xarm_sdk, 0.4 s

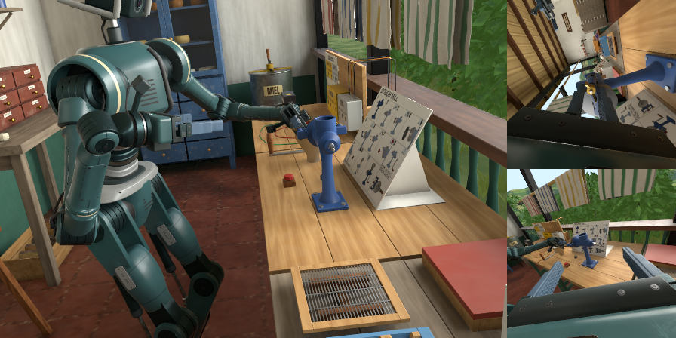R 380 -324 356, 60 79 -14, 80 -60 1, 110. L 489 172 201, 30 -95 -1, 47 15 -87, 24. Base. Camera 739 -1169 560, -28 90 -33, 96 25 -11
right.set_servo_cartesian([379.9, -323.8, 356.3, 177.7, -81.9, 55.3])
right.set_gripper_position(850)
left.set_servo_cartesian([489.3, 172.5, 200.7, -90.4, 29.9, -162.7])
left.set_gripper_position(189)
base.move(0.0, 0.0, 0.0)

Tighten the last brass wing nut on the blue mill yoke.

right.set_servo_cartesian([379.6, -323.8, 356.4, 177.6, -81.9, 55.4])
left.set_servo_cartesian([488.3, 171.5, 202.7, -90.2, 30.0, -162.9])
left.set_gripper_position(47)
